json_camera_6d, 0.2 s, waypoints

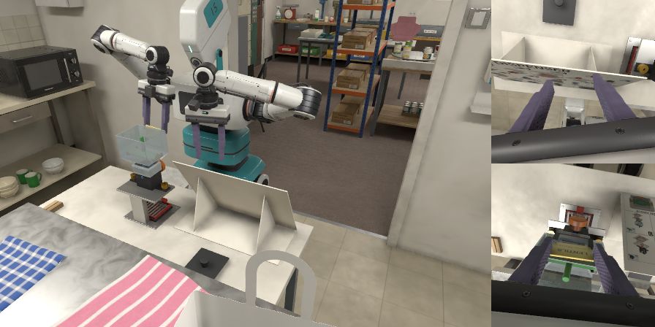R -332 -131 1215, -14 91 39, 89 29 -35, 69. L -115 -28 1069, 0 88 48, -98 -9 17, 66. Base. Camera 810, 0 -88 -48
{"right": {"position": [-0.332, -0.131, 1.215], "rotation": [0.428, -0.304, 0.851, 0.893, 0.286, -0.347], "gripper": 0.069}, "left": {"position": [-0.115, -0.028, 1.069], "rotation": [-0.190, 0.472, -0.861, -0.982, -0.093, 0.166], "gripper": 0.066}, "base": [0.000, 0.000, 0.000]}

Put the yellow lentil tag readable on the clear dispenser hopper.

{"right": {"position": [-0.331, -0.129, 1.214], "rotation": [0.431, -0.306, 0.849, 0.895, 0.265, -0.359], "gripper": 0.059}, "left": {"position": [-0.115, -0.028, 1.069], "rotation": [-0.190, 0.472, -0.861, -0.982, -0.093, 0.166], "gripper": 0.066}, "base": [0.000, 0.000, 0.000]}
